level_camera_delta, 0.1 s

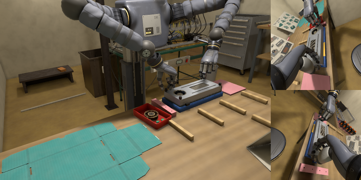R 128 389 845, -1 100 0, 95 1 32, 20, tips 15 29 124, 24 64 125, 6 65 125, -10 40 66, -21 39 59. L 348 390 975, 0 100 0, 55 0 84, 20, tips 15 -29 124, 24 -64 125, 6 -64 125, -10 -41 66, -21 -39 60. Base. Camera 468, -2 43 90, 100 4 0

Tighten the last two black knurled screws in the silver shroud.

R500500501500474500501t500500500i500500500m500500499r500500500l501500499 L499500499501474499501t500500500i500500500m500500500r500500500l500500500 B500500500
